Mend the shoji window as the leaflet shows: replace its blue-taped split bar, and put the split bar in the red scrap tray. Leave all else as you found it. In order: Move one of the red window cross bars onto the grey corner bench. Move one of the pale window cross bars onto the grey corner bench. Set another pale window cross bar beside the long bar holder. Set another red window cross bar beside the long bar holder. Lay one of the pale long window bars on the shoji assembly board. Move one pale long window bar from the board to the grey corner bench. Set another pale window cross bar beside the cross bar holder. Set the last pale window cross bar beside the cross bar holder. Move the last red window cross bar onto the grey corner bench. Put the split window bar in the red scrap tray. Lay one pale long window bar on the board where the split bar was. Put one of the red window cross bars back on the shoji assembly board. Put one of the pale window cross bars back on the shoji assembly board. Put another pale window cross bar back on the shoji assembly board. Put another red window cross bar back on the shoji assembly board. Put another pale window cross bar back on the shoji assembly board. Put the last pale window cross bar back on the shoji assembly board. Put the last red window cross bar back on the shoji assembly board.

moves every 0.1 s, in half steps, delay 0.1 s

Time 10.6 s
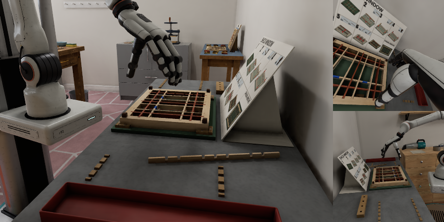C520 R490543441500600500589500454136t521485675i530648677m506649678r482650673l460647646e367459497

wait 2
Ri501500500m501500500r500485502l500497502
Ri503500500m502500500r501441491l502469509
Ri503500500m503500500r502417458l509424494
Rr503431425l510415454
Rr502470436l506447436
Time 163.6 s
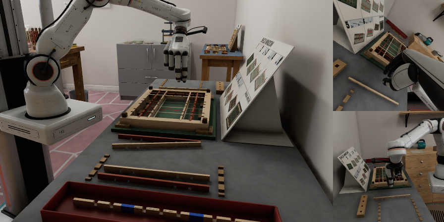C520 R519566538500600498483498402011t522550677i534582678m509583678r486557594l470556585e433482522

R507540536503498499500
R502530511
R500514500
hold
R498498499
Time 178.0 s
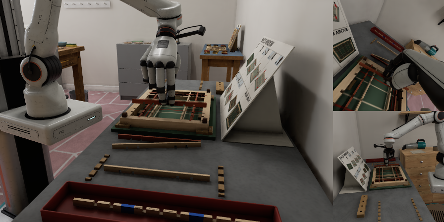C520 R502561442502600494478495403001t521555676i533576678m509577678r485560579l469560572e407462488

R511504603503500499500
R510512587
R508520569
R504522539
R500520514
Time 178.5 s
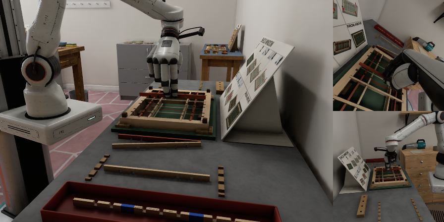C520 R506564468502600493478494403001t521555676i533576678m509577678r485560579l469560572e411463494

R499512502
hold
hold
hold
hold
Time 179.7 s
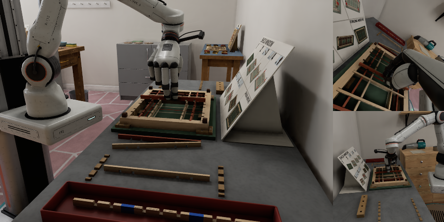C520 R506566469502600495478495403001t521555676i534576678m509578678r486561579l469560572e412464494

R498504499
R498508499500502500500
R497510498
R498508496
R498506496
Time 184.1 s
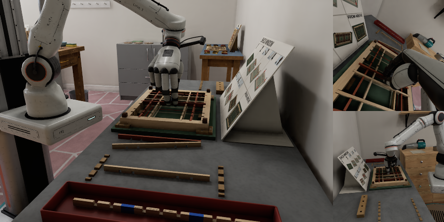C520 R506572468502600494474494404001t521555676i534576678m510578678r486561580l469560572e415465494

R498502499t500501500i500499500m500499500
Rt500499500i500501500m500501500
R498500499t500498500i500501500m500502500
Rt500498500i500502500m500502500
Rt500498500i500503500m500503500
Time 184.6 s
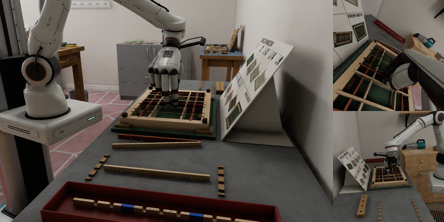C520 R506572468502600494474494404005t521552677i534578678m509580678r486561580l469560572e415465494

Rt500497500i500503500
Rt500496500
R498492499
R498484499t500496500
R496472495
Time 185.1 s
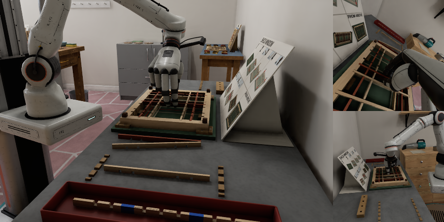C520 R506571468502600494474494404010t521550676i534581678m510582678r486561580l469560572e415465494

R494462484
R494466457t501502501i500502500m500501500r500500504l501498505
R489480424502500501500r500498506l500498504
R487492403t500502500r500497510l501497508
R485496395500498500500l500499505
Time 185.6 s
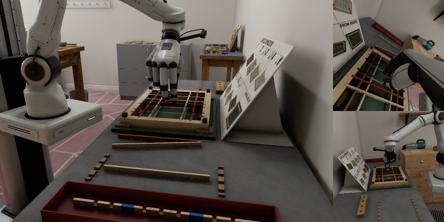C520 R504565457502600495474495404012t521550677i534582678m510583678r486559585l469558576e411463491

R485498395500496500500r500501505l500501504
R485498395500496500500r500500503l500500502
R485498395500498500500r500500503l501500502
R485498395500498500500r500499502
R487498396499496502500l501499502
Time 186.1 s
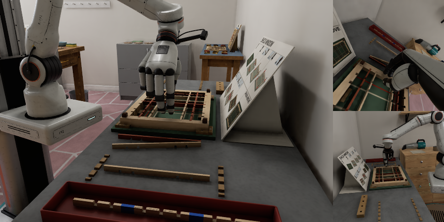C520 R501564428501600497477498403011t521550676i534583678m510583678r486558593l469557582e409463485

R487498396499496502500r500499501
R485498395498496499500
R486500398498496499500l500500501
R486498398l500500501
R486498398500498500500
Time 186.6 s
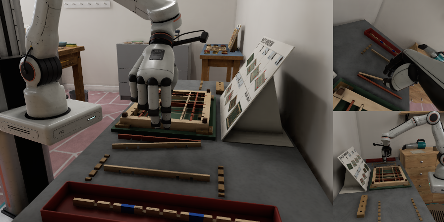C520 R498565400500600499481499402011t521550676i534583678m510583678r486557594l470556584e411464477

R487498396500498500500
R486502398498498499500
R487514406
R490532420498498499500
R493540447
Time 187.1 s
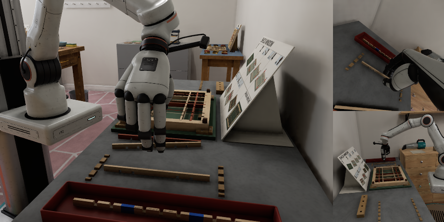C520 R495568372499600501483501401011t521550676i534583678m510583678r486557594l470556585e417470463

R495540475
R499524494
hold
hold
hold
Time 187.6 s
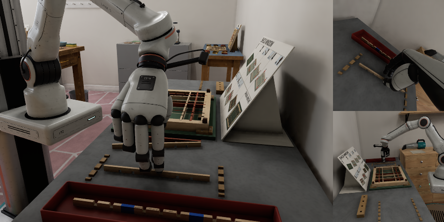C520 R494574368500600500483500401012t521550676i534583678m510583678r486557594l470556585e418472461

hold
hold
R501498503
hold
R498500503
hold
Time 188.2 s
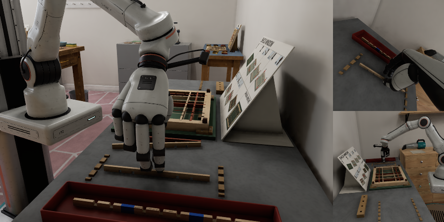C520 R494574368500600500483500401012t521550676i534583678m510583678r486557594l470556585e418472461

hold
R500508500
R500518500498500499500
R500522500
R500514500t500502500i499497500m499496500
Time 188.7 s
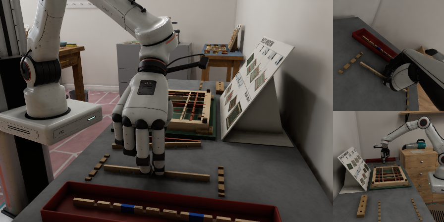C520 R495577368500600499483499401012t521550676i534583678m510583678r486557594l470556585e419472460

R497508501t500504500i499495500m499494500
Rt500504500i500494500m500494499
Rt500504500i500494500m500494499
Rt500501500i500499500m500499500
Rt501507497i499497498m500497498r500500498l501500498
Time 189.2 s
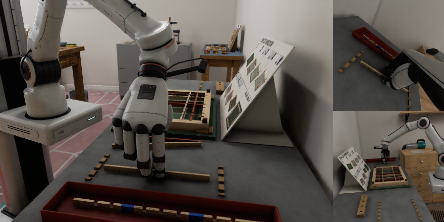C520 R494579368500600499483499401003t521552677i534577679m509577678r486557594l470556585e419473460

R499498502t502514495i498495497m499494497r500500496l501500496
R499490502t502518494i498492497m499492496r500500496
R499480502t502516495r500500496l501501496
R499468502r500500496l501501496
R499460502r500500496
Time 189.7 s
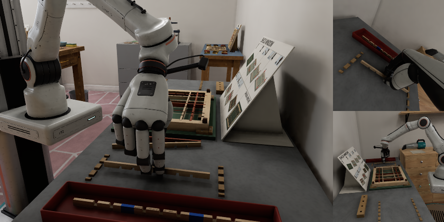C520 R494576368500600499483499401001t522555676i533577678m509577678r486557589l470556580e419472461

R500456500r500501496l500501497
R498458499r500501496l500501497
R497474501
Rt501515495r499501496l500501497
hold
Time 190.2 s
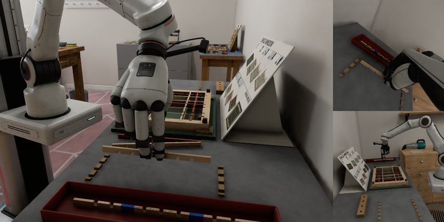C520 R494567368500600499483499401001t521555676i533577678m509577678r486557583l470558575e416470462

hold
R500482510r500502499l500501499
R500468524
R506468555
R508478586r499502499
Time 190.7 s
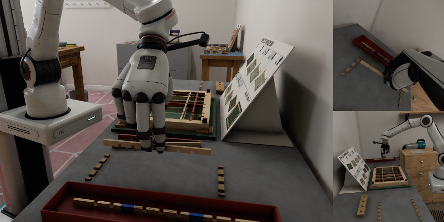C520 R495563372501600499483499401001t521555676i533577678m509577678r486559580l469560572e415469464

R510490604499500502500
R510496612
R511500610
R511500610499500502500
R509500613
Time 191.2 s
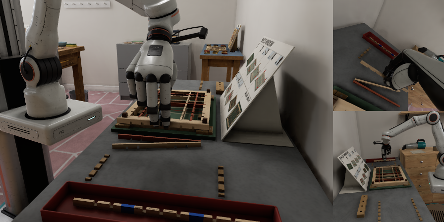C520 R498561403500600496483496402001t521555676i533577678m509577678r485561580l469560572e409464478

R510500612
R510500609502500501500
R510500612
R510500612500498500500
R511502610
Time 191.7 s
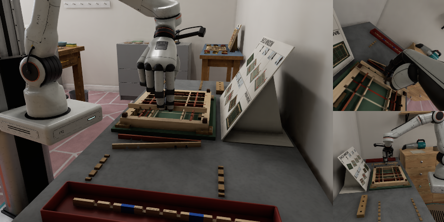C520 R501561433500600494483494402001t521555676i533577678m509577678r485561580l469560572e406462486

R510500612502500501500
R511502607
R510512594502500501500
R508522576
R503526546
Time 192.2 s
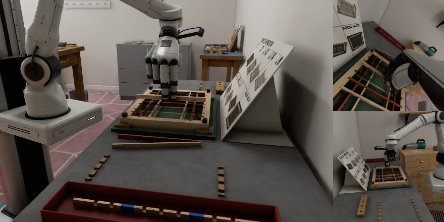C520 R504564459500600492483492402001t521555676i533577678m509577678r485561580l469560572e409463492

R500522517
R498512503
hold
hold
hold
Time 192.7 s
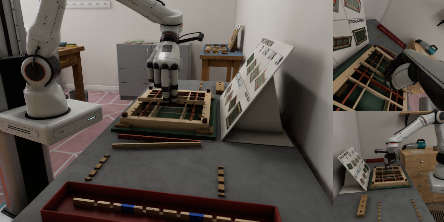C520 R504567461499600494483494402001t521555676i533577678m509577678r485561580l469560572e410463492

hold
hold
R498498496
hold
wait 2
R498502499
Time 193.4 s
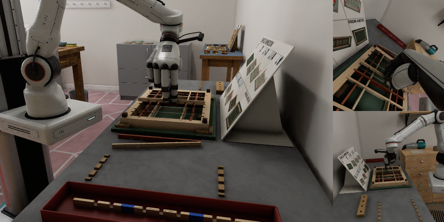C520 R504567461499600494483494402001t521555676i533577678m509577678r485561580l469560572e410463492

R499506502
R497508501501498498500
R497508498i498491497
R499506494
R502504497
